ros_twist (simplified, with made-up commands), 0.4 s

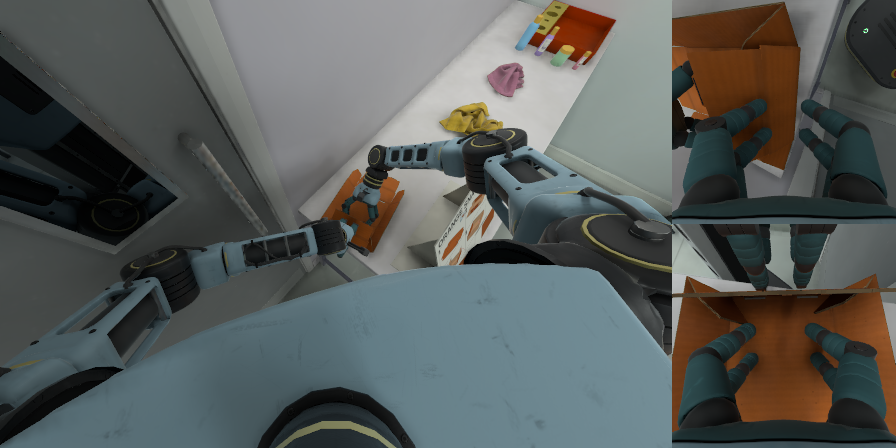R 394 -177 27, -43 47 -77, 74 67 0, 50, tips 19 -37 131, 19 29 131, -19 39 130, -19 -38 131. L 336 -116 56, 27 -28 -92, -63 67 -39, 34, tips 19 25 131, 19 -25 131, -19 -22 132, -19 26 131. Base. Head -17 66. Camera 107 -18 717, 39 -12 -91, -30 -95 0

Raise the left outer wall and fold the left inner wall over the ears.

right_twist: {linear: {x: 0.000, y: 0.000, z: 0.000}, angular: {x: 0.00, y: 0.00, z: 0.00}}
right_gripper: {position: 0.057}
right_thumb: {thumb_x: 0.000, thumb_y: 0.000, thumb_z: 0.000}
right_index: {index_x: 0.000, index_y: 0.022, index_z: 0.000}
right_middle: {middle_x: 0.000, middle_y: -0.004, middle_z: 0.003}
right_ring: {ring_x: 0.000, ring_y: 0.000, ring_z: 0.000}
left_twist: {linear: {x: -0.073, y: 0.082, z: 0.063}, angular: {x: -0.29, y: -0.26, z: 0.00}}
left_gripper: {position: 0.035}
left_thumb: {thumb_x: 0.000, thumb_y: 0.000, thumb_z: 0.000}
left_index: {index_x: 0.000, index_y: 0.000, index_z: 0.000}
left_middle: {middle_x: 0.000, middle_y: -0.021, middle_z: 0.001}
left_ring: {ring_x: 0.000, ring_y: 0.000, ring_z: 0.000}
cmd_vel: {linear: {x: 0.000, y: 0.000}, angular: {z: 0.000}}
head: {pan: 0.00, tilt: 0.00}
